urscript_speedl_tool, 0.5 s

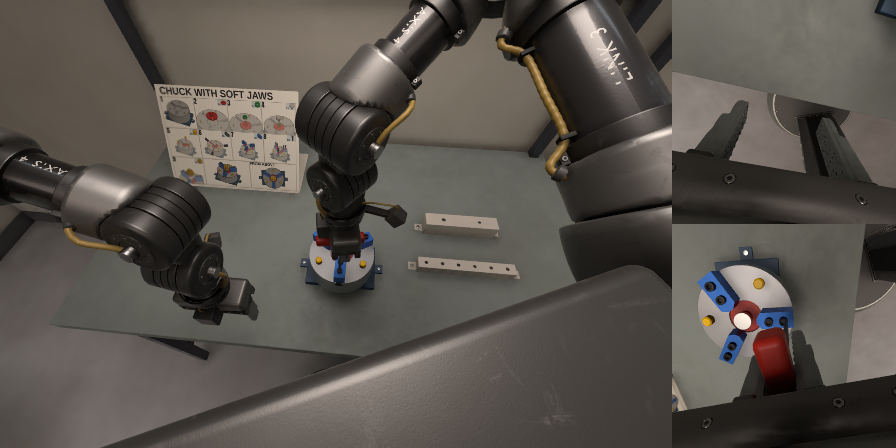R 16 478 263, 4 100 1, 7 0 -100, 17. L -199 538 162, 0 100 0, 100 0 -9, 69. Base. Head -17 56. Camera 1511, 0 82 57, 100 0 0

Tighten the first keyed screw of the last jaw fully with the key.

speedl(in_tool([-0.001, 0.000, -0.004, 0.08, 0.00, -2.05]), a=5) # right
rq_move(255) # right
speedl(in_tool([0.000, 0.000, 0.000, 0.00, 0.00, 0.00]), a=5) # left
rq_move(94) # left
set_base([0.000, 0.000, 0.000])
set_head([0.00, 0.00])
